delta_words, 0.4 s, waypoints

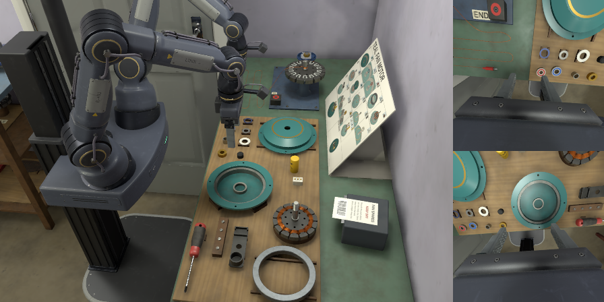R -28 752 933, 0 100 0, -15 0 -99, 88. L -8 817 1282, 0 100 0, -15 0 -99, 50. Base. Camera 958, -4 66 75, 100 6 0

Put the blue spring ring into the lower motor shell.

R right 32 down 26 near 101 tipaway 0 L right 24 down 73 near 51 tipaway 0 B500500500
